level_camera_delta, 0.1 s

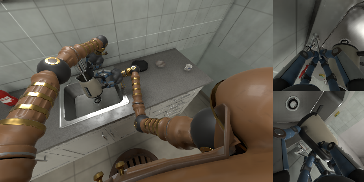R -281 643 585, -95 28 -15, -27 -96 -5, 145, tips 0 -92 177, 7 -2 178, 0 73 178, -7 -2 178. L -396 612 711, -55 84 1, 83 54 15, 8, tips 0 19 178, 12 -2 179, -2 -9 178, -13 -1 180. Camera 741, 0 80 60, 100 0 0

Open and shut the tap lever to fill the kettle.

R500496500499500505485t500544497i473501481m500456487r527501480 L502502498499500500492t500493496i486509492m501512493r516499490
